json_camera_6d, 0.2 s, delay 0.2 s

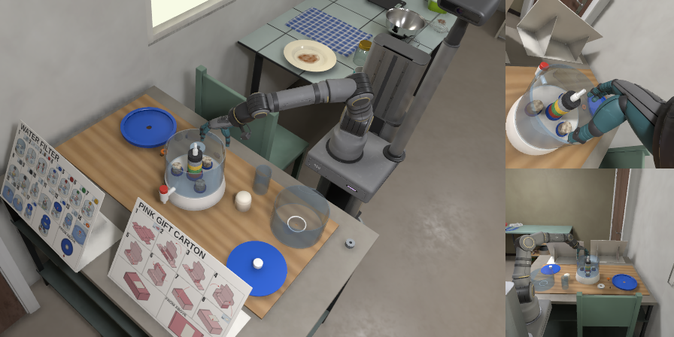R -124 -92 1480, -19 63 75, -96 -29 -1, 71, tips 12 -3 105, 20 81 105, 6 81 106. Base. Camera 1317, 11 -65 -75
{"arm": {"position": [-0.124, -0.092, 1.480], "rotation": [-0.211, 0.723, -0.658, -0.958, -0.287, -0.007], "gripper": 0.071, "thumb": [0.012, -0.003, 0.105], "index": [0.020, 0.081, 0.105], "middle": [0.006, 0.081, 0.106]}, "base": [0.000, 0.000, 0.000]}

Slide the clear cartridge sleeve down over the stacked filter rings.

{"arm": {"position": [-0.020, -0.058, 1.525], "rotation": [-0.324, 0.688, -0.649, -0.935, -0.337, 0.109], "gripper": 0.072, "thumb": [0.013, -0.003, 0.105], "index": [0.020, 0.081, 0.105], "middle": [0.006, 0.080, 0.106]}, "base": [0.000, 0.000, 0.000]}
